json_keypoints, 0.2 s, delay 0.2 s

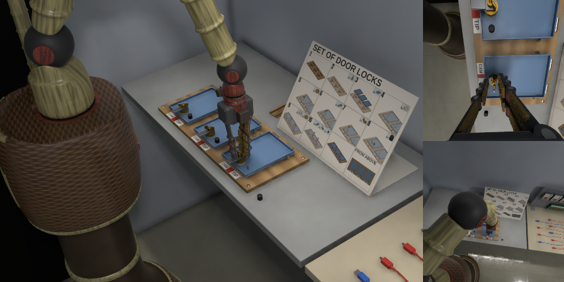R 476 -155 889, 0 0 -100, 97 25 0, 23. Base. Camera 86 -1443 1959, 19 77 -61, 95 -31 -10
{"arm": {"points": [476.2, -154.6, 1009.0, 454.8, -160.3, 889.1, 496.8, -149.5, 888.9]}, "base": [0.0, 0.0, 0.000]}

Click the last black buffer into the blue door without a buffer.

{"arm": {"points": [476.3, -154.7, 1016.4, 453.7, -160.5, 896.5, 498.2, -149.3, 896.4]}}
